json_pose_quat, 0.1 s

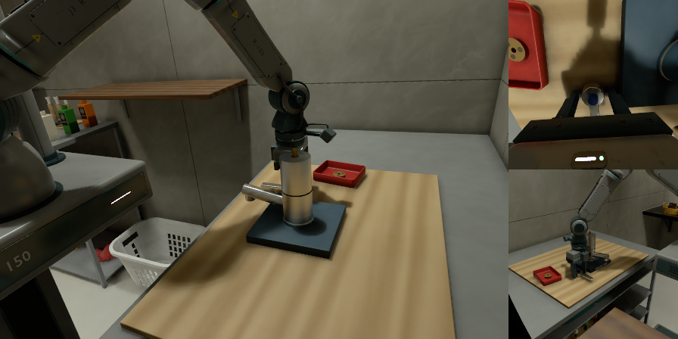R 431 402 25, 0 0 -100, 2 -100 0, 56. Base. Camera 681 -249 392, -43 81 -40, 90 43 -10
{"arm": {"position": [0.431, 0.402, 0.025], "rotation": [0.002, -1.000, -0.012, 0.001], "gripper": 0.056}, "base": [0.000, 0.000, 0.000]}

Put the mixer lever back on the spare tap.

{"arm": {"position": [0.431, 0.403, 0.026], "gripper": 0.015}}
